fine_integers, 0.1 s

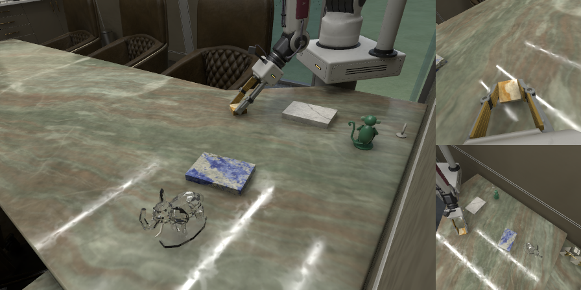R 473 229 26, 70 9 -70, 13 -99 0, 49. Camera 601 1060 450, -4 -82 -57, -99 11 -8
47256,22867,2630,-28503,-1811,-11867,4890

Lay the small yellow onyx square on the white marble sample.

47255,22865,3231,-28514,-1805,-11864,3912
